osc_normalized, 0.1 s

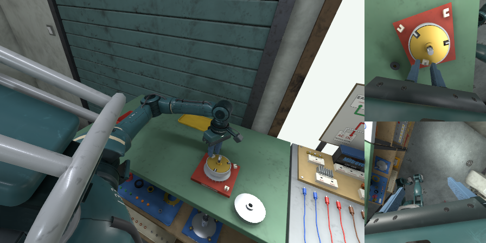R 384 -317 322, 0 0 -100, 0 -100 0, 110. L 451 335 102, -1 -1 -100, -93 -37 1, 27. Base. Camera 202 -155 633, 17 80 -58, 98 -18 4

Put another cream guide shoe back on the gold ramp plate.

[0.000, 0.000, 0.000, 0.000, 0.000, 0.000, -1.00, 0.020, -0.010, 0.065, 0.000, -0.002, 0.096, 0.51, 0.000, 0.000, 0.000]
